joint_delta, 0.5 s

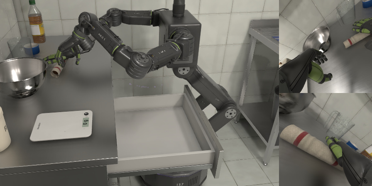R joints 95 7 -109 67 -137 59 -88, 688 -1 886, 33 3 -95, 94 -14 32, 29, tips 54 104 75, 27 143 97, 4 153 102, -18 145 97, -40 123 85. L joints 88 45 -59 90 64 -91 37, 578 251 1041, -1 0 -100, -100 1 1, 46, tips 15 -16 124, 21 -77 126, 4 -77 125, -13 -78 122, -28 -80 109. Torso joints 333. Base. Camera 378 1451 1572, -9 -86 -51, -99 10 -1

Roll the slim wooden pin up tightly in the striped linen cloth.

R540534508553519520480500t502500499i500500500m500500500r500501500l500500500 L501484496504489499511514t500507500i500493500m500493500r500493500l501494500
